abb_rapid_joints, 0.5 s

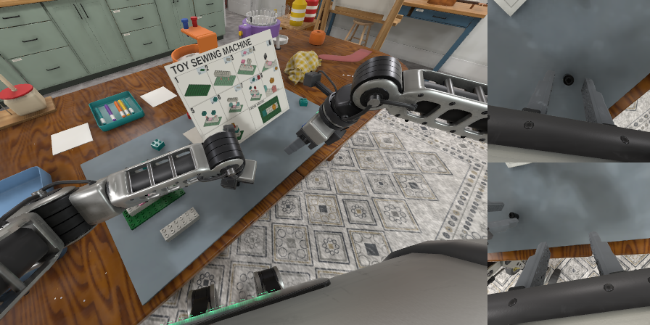R joints 52 73 -56 131 -108 72 21, 394 -227 153, 35 24 -90, 57 -82 0, 54. L joints 53 9 -78 103 -143 92 59, 391 -65 51, 32 -15 -93, -43 -90 0, 38. Torso joints 378. Base. Head -14 52. Camera 113 -18 484, 60 -15 -79, -24 -97 0
T_ROB_R: MoveAbsJ [52.5,72.6,-55.6,131.2,-108.1,71.8,21.2], vmax, fine, tool0;
T_ROB_R: g_MoveTo 53.6;
T_ROB_L: MoveAbsJ [53.3,9.0,-78.2,103.3,-143.1,91.5,59.3], vmax, fine, tool0;
T_ROB_L: g_MoveTo 37.6;
Set_torso [377.8];
Set_base [0.0,0.0,0.0];
Set_head [-13.8,52.0];

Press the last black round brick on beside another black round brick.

T_ROB_L: MoveAbsJ [51.9,9.3,-79.6,101.7,-144.8,89.0,59.1], vmax, fine, tool0;
Set_base [0.0,0.1,0.0];
